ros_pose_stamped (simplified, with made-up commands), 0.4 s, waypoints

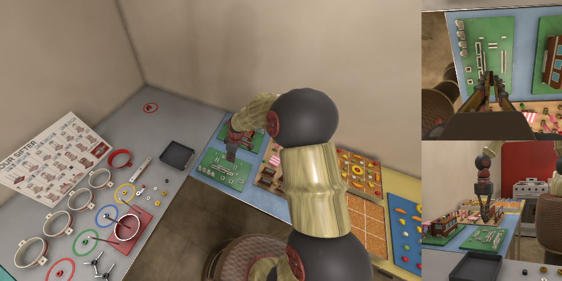R 535 196 121, 0 0 -100, 97 -25 0, 8. Base. Camera 49 209 935, 57 12 -81, 21 -98 0
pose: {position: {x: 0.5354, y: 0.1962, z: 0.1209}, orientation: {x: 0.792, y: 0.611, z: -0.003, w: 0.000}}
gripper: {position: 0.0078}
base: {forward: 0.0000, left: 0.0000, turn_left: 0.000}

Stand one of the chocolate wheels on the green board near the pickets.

pose: {position: {x: 0.5146, y: 0.2773, z: 0.0837}, orientation: {x: 0.792, y: 0.611, z: -0.001, w: -0.004}}
gripper: {position: 0.0080}
base: {forward: 0.0001, left: 0.0000, turn_left: 0.000}
